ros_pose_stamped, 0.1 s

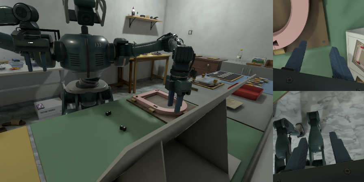R 260 -210 184, 0 0 -100, 0 -100 0, 41. L 543 306 77, 0 0 -100, 100 -7 0, 44. Base. Camera 964 -37 337, -86 36 -36, 36 93 6
right_pose: {position: {x: 0.2599, y: -0.2104, z: 0.1838}, orientation: {x: -1.000, y: -0.002, z: 0.001, w: 0.000}}
right_gripper: {position: 0.0410}
left_pose: {position: {x: 0.5428, y: 0.3062, z: 0.0774}, orientation: {x: -0.732, y: -0.681, z: 0.000, w: 0.003}}
left_gripper: {position: 0.0439}
base: {forward: 0.0000, left: 0.0000, turn_left: 0.000}

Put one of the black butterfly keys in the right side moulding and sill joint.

right_pose: {position: {x: 0.2600, y: -0.2102, z: 0.1842}, orientation: {x: -1.000, y: -0.002, z: 0.001, w: 0.001}}
left_pose: {position: {x: 0.5648, y: 0.2672, z: 0.0764}, orientation: {x: -0.810, y: -0.586, z: -0.003, w: -0.001}}
